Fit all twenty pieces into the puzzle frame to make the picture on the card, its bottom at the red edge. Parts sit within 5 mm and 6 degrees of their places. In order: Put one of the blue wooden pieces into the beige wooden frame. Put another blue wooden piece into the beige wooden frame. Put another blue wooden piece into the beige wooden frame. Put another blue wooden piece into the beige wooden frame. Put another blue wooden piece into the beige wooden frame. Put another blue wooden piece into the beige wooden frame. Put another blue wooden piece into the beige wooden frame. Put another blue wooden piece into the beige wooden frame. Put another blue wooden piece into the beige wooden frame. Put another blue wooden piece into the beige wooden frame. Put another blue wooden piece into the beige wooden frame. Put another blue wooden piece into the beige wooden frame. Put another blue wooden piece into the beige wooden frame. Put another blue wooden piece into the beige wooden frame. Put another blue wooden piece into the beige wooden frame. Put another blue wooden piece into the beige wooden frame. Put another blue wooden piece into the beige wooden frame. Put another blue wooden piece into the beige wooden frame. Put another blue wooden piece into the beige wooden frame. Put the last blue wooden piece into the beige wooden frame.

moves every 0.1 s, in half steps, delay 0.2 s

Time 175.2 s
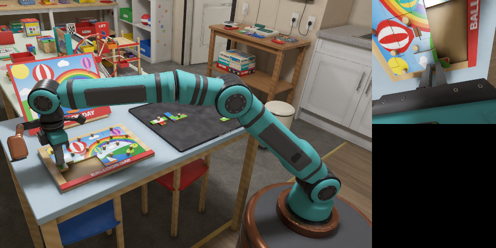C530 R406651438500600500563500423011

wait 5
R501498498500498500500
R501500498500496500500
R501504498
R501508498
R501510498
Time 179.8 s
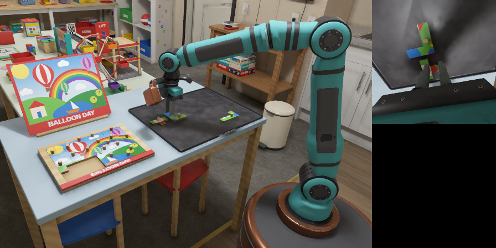C530 R493647525499600500563500423022

R525506523
hold
hold
hold
hold
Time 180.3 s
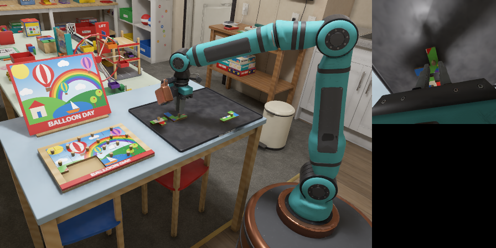C530 R501649533500600500563500423022

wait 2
R501514498
R501528498
R501536498
R501530498500500500496
R501520498
hold
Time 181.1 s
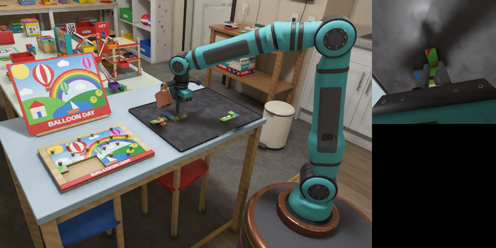C530 R501654533500600500563500423021

R501504498
R503500500500500500482
hold
hold
hold
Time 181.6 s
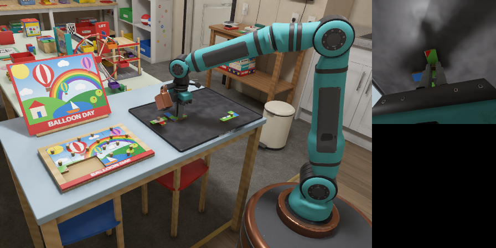C530 R501656533500600500563500423011

R503496500
R501482498
R501466498
R495446491500508500500
R485434480500518500500
R467434458500542500500
R449440438500562500500
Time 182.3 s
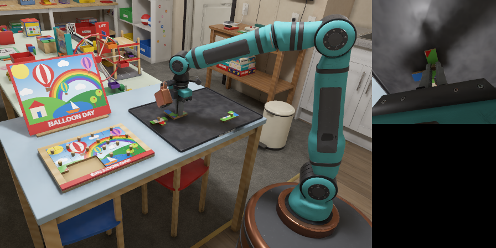C530 R501651533500600500562500422011

R432460419500582500500
R422478406499592502500
R418492401499598502500
R417496399499600502500
R416498400500602502500
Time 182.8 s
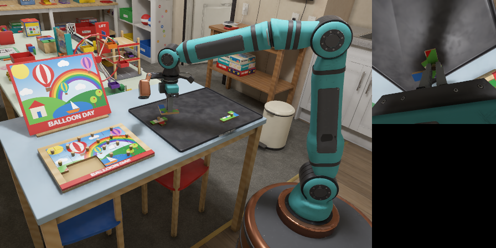C530 R489642520501600500520500402011

R417498401500602502500
R416498399500602502500
R416498399500602500500
R415498400500602500500
R416498400500602500500
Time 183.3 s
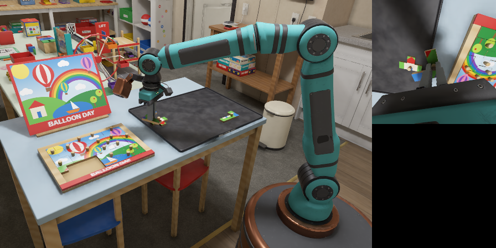C530 R472642500500600500453500412011

R415498399500602500500
R416498399500602500500
R415498400499602502500
R417500400499602502500
R417500400499602502500
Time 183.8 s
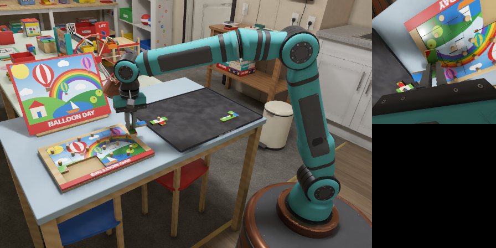C530 R455643481501600500407501463011

R416500400500602500500
R415498399500602500500
R417498401500600500500
R420498405500596500500
R427500411500590500500
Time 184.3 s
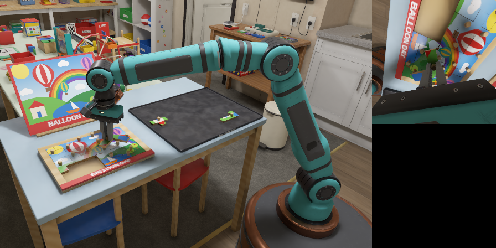C530 R438643461500600500405500531011

R443512429498570501500
R460524450498550501500
R480534472
R491538489
R500532497500504500500
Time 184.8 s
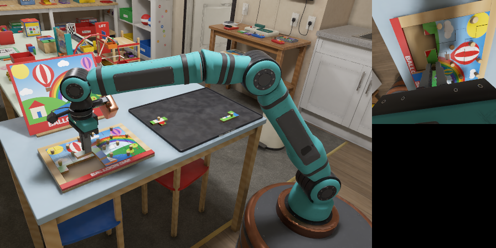C530 R425645446500600500433500574011

R501524498
hold
hold
hold
hold
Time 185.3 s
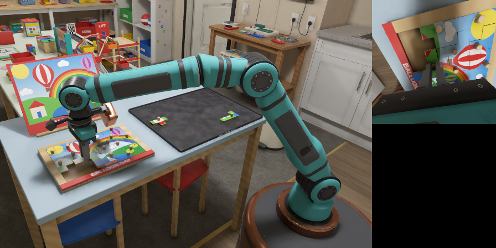C530 R425651446500600500436500576011

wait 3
R504500501
R506502500
R506506500
R504508501
R503508500
R503508503
R504508501
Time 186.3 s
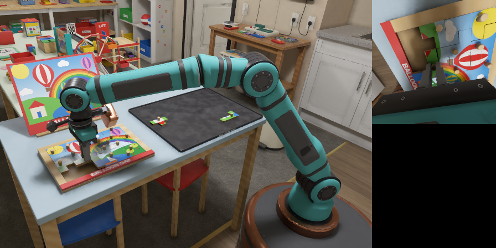C530 R425652446500600500436500576011

R503506503
R503504500
hold
hold
R501498498500500500510
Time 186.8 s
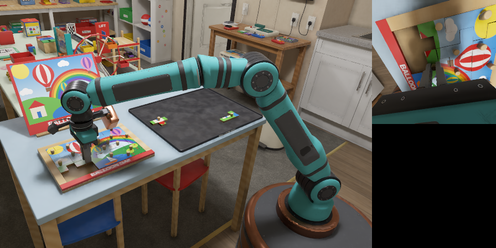C530 R425654446500600500436500576011

R501498498500500500507
hold
hold
R503486500
R503466500
R505446504500496500500
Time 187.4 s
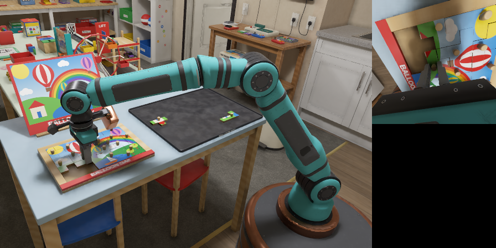C530 R425655446500600500436500576018

R511436509500488500500
R520440525500472500504
R534452543500448500500
R546468562500428500500
R557484576500412500500
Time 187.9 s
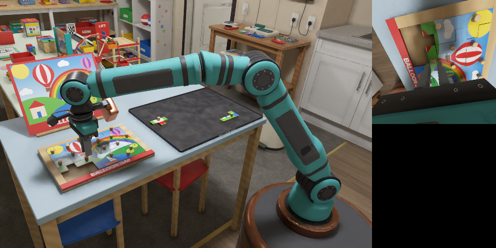C530 R426646448500600500432500573021

R561492582500404500500
R563498586501400502500
R564500586501398502500
R564502587500398502500
R564502587502398500500
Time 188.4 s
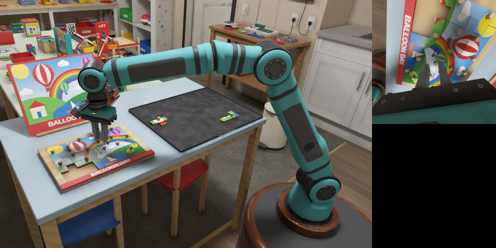C530 R436643462500600500403501525022

R564502586502398500500
R563504586502398500500
R563502585500398500500
R565502587500398500500
R565502587500398500500
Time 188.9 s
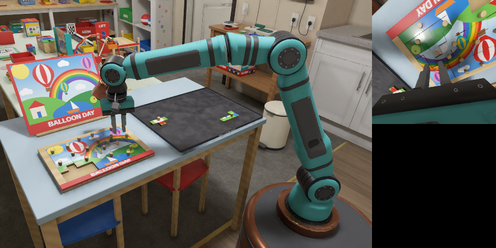C530 R448644479500600500410500457022

R564504587500398500500
R562504586500398500500
R563502585500398500500
R563502586500400500500
R564502585500400500500
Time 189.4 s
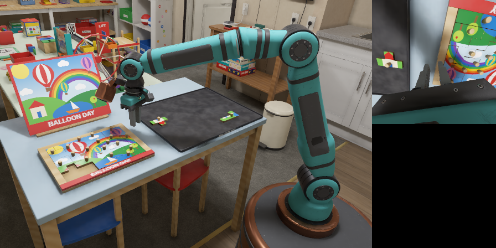C530 R460645496500600500459500409022

R563500588500398500500
R563504586500400500500
R560510581502404500500
R551516568502420501500
R537518551502440501500
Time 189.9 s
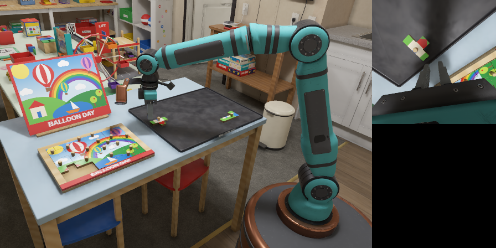C530 R472646514500600500527500404022

R524512530500462500500
hold
R506500505
hold
hold
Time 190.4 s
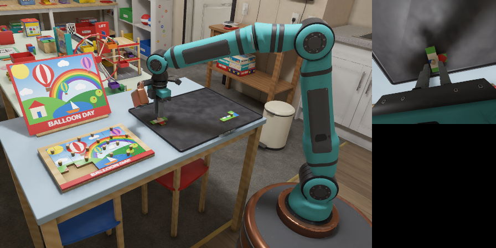C530 R479649524500600500563500422022

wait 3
R501514498
R501528498
R501536498
R503532500500500500496
R503520500
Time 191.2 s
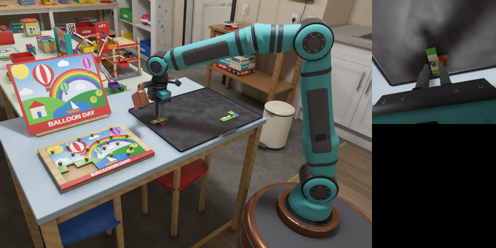C530 R479652524500600500563500423022

R503510500
R501504498
R501500498500500500482
hold
hold
